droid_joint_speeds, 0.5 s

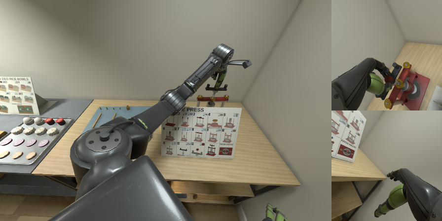R joints 26 47 -90 129 -47 -86 96, 367 -134 72, 58 0 -81, 81 -1 58, 96, tips 15 -12 123, 21 106 124, 4 106 125, -13 107 122, -28 104 102. L joints 71 22 -22 61 19 -92 23, 678 329 311, 0 0 -100, -94 -33 0, 17, tips 17 -32 124, 24 -63 125, 7 -65 125, -10 -40 63, -21 -39 57. Torso joints 452. Base. Head 51 43. Camera 75 66 647, 46 57 -68, 78 -63 0

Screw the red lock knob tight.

[0.00, 0.00, 0.00, 0.00, 0.00, 0.00, 0.00, 0.00, 0.000, 0.000, 0.000, 0.000, 0.000, 0.000, 0.000, 0.000, 0.000, 0.000, 0.000, 0.000, 0.000, 0.000, 0.000, 0.14, 0.08, 0.14, -0.42, 0.74, 0.15, -1.38, 0.77, 0.002, 0.033, 0.009, 0.002, -0.018, 0.004, 0.000, -0.021, 0.006, 0.000, 0.000, 0.002, -0.001, -0.001, 0.002, 0.000, 0.000, 0.000, 0.000, 0.00, 0.00]
